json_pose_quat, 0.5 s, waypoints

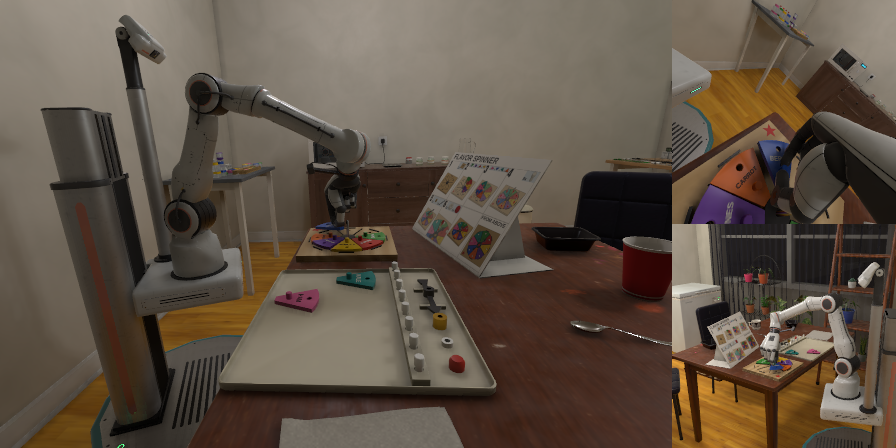R 501 -72 51, -1 1 -100, 8 100 1, 1, tips 24 48 155, 26 77 156, 10 64 89, -15 61 79, -31 60 72. Base. Camera 214 -1045 336, 27 93 -26, 96 -29 -4
{"arm": {"position": [0.501, -0.072, 0.051], "rotation": [0.004, -0.041, -0.999, -0.003], "gripper": 0.001, "thumb": [0.024, 0.048, 0.155], "index": [0.026, 0.077, 0.156], "middle": [0.010, 0.064, 0.089], "ring": [-0.015, 0.061, 0.079], "little": [-0.031, 0.060, 0.072]}, "base": [0.000, 0.000, 0.000]}

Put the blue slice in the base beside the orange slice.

{"arm": {"position": [0.500, -0.072, 0.038], "rotation": [0.027, -0.045, -0.998, -0.047], "gripper": 0.000, "thumb": [0.026, 0.057, 0.151], "index": [0.028, 0.070, 0.153], "ring": [-0.015, 0.062, 0.079], "little": [-0.030, 0.059, 0.073]}}
